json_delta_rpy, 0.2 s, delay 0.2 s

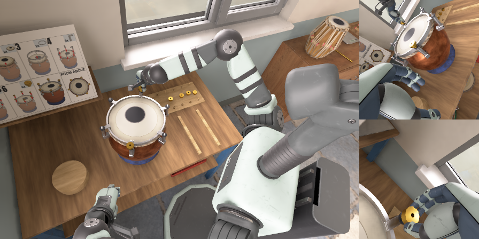R 576 -219 290, 1 0 -100, 74 -67 0, 18, tips 11 23 104, 20 55 105, 5 53 104, -8 36 47. L 397 242 322, -3 -1 -100, -51 86 0, 43, tips 13 -12 105, 20 -67 105, 5 -67 105, -8 -34 55. Base. Camera 246 316 1012, 13 -54 -83, -90 -42 13

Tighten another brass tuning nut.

{"right": {"grip": 0.25, "thumb": {"thumb_x": 0.9, "thumb_y": -1.1, "thumb_z": 0.0}, "index": {"index_x": -0.8, "index_y": 1.5, "index_z": 0.1}, "middle": {"middle_x": 0.0, "middle_y": 2.1, "middle_z": 0.0}}, "left": {"grip": 0.53}}
